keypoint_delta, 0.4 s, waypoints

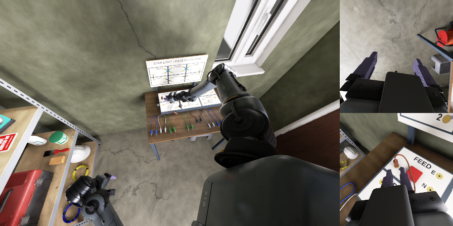R -33 785 666, -67 60 44, 53 -3 85, 21. L -332 719 -8, 0 100 0, 36 0 93, 94. Base. Head -69 57. Camera 1669, 0 84 54, 100 0 0

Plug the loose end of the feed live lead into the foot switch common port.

R479476412570522567582498551 L499500500501500499501500499 B500500500 E500500
